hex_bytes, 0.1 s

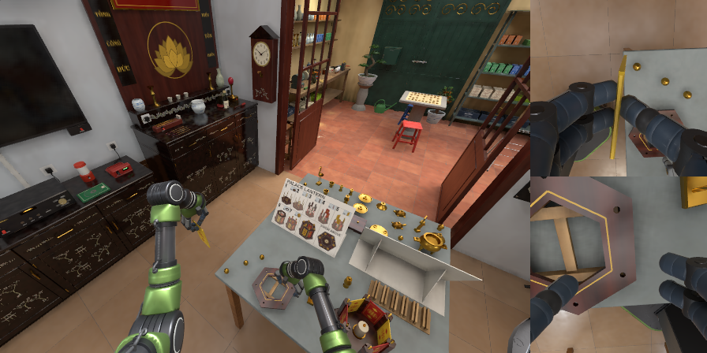R 100 921 410, 1 100 0, 82 -1 -57, 62, tips 0 -40 145, 12 39 147, -12 39 147. L -258 625 505, -11 99 9, 69 1 73, 0, tips 0 8 145, 12 -8 146, -12 -8 146. Base. Head -6 38. Camera 1841, 0 61 79, 100 0 0

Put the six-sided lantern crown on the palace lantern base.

80180387780080080082B800800800800800800800800800800800800800800800FFF800800800800800800800800800800800800800800
